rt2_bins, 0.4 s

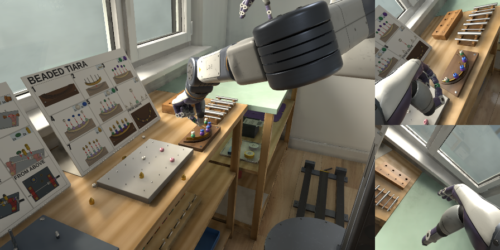R 431 -281 356, 0 0 -100, 100 0 0, 96, tips 15 -12 123, 21 106 124, 4 106 125, -13 107 122, -28 104 102. L 449 261 95, -6 -9 -99, -83 56 0, 2, tips 18 -34 106, 18 -57 107, 6 -45 62, -10 -43 56, -22 -42 51. Base. Camera 113 969 475, 41 -80 -44, -89 -45 -1

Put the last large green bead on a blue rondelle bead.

0 128 128 128 128 128 128 0 128 128 128 128 128 128 128 128 128 128 128 128 128 128 128 124 78 130 129 128 126 255 128 128 128 128 128 128 128 128 128 128 128 128 128 128 128 128 128 128
